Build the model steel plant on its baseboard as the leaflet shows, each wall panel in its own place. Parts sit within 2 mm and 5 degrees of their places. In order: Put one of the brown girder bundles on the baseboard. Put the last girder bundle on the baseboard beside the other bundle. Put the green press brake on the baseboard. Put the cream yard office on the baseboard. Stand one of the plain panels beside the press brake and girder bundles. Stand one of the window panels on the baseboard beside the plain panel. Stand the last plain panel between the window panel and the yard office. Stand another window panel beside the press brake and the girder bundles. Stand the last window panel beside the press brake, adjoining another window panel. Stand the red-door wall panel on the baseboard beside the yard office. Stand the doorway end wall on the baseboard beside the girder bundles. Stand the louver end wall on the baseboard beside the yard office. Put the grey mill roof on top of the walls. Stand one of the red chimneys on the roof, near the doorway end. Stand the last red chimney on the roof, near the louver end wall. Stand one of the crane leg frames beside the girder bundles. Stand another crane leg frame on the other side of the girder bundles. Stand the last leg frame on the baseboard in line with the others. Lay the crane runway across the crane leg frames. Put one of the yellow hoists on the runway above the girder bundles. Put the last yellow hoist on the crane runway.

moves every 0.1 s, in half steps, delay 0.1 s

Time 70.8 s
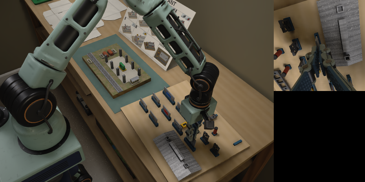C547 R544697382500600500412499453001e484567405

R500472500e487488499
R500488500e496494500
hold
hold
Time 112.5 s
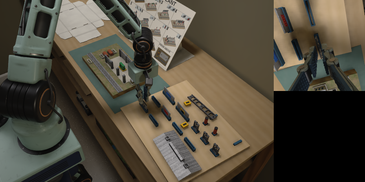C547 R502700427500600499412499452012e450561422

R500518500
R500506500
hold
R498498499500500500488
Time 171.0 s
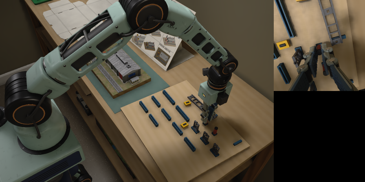C547 R563705406499600500588501548011e502576385

R500476500
R500456500
R500438500
R500436500
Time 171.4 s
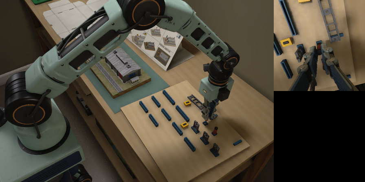C547 R563698406499600500588500548011e501573384

R500446500
R500466500
R500484500
hold
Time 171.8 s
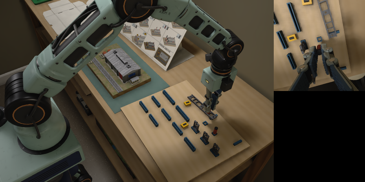C547 R563688406499600500588501548011e496567382

hold
R498488503
R490478510
R472480528e477482519
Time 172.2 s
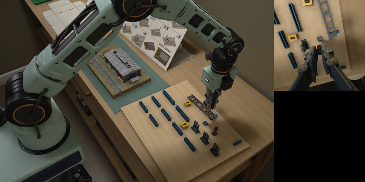C547 R563686406499600500588501548011e496566382

R453490547499498502500
R438494564
R431492569
R427492571500498500500
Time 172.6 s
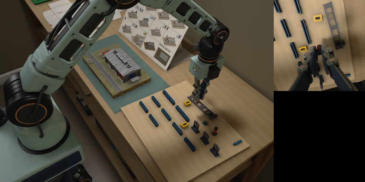C547 R552684417499600499588501548011e490562387

R427492571
R425492575
R425492575499498502500
R425492575
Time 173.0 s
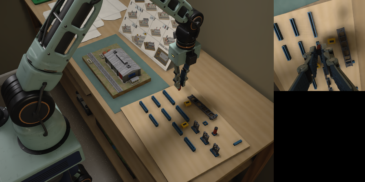C547 R536682433499600499587501549011e481557394

R427492571502498501500
R429492572502498501500
R429492572
R426494573500498500500
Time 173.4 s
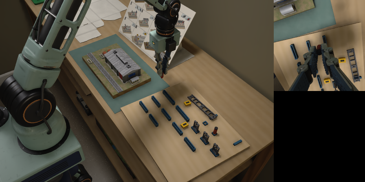C547 R520680449499600499586501551011e474555400

R426492573500496500500
R426492573
R427492571502498501500e464504535
R429494572
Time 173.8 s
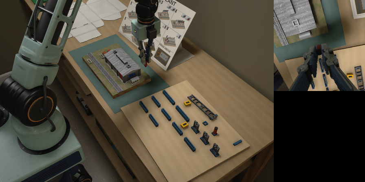C547 R504679465500600499585501552011e466555407

R426496573502498501500
R426498573
R426498573500498500500
R426500573
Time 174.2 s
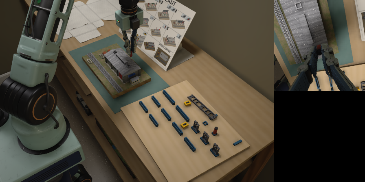C547 R488678481499600499585501553011e459557414

R429502572502498501500
R438502561
R452504548
R471516530
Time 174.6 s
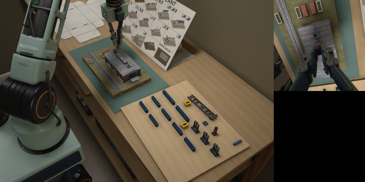C547 R473678495499600499584501554011e453562422

R489526512
R496520502
R498510499
R500504500
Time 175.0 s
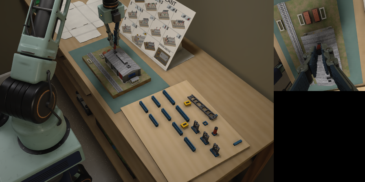C547 R471682498499600500584501554011e452565426

hold
hold
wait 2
R500504500
R500508500
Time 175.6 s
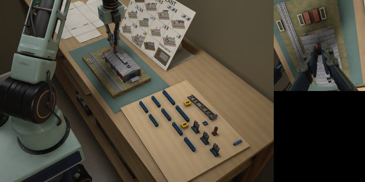C547 R471682498499600500584501554011e452565426

R500508500
R500506500
R500504500
R500506500
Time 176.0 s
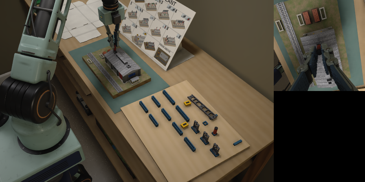C547 R471684498499600500584501554011e453566426

R500506500
R500508500
R500508500
R500506500
